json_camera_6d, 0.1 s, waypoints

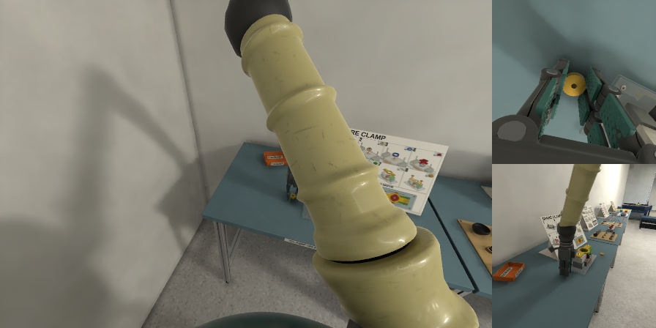R 212 138 883, 0 77 63, 99 8 -11, 24. Base. Camera 697, 0 -78 -63
{"arm": {"position": [0.212, 0.138, 0.883], "rotation": [0.139, -0.627, 0.767, 0.990, 0.084, -0.110], "gripper": 0.024}, "base": [0.000, 0.000, 0.000]}

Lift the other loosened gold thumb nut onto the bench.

{"arm": {"position": [0.212, 0.148, 0.890], "rotation": [0.134, -0.630, 0.765, 0.991, 0.084, -0.105], "gripper": 0.020}, "base": [0.000, 0.000, 0.000]}
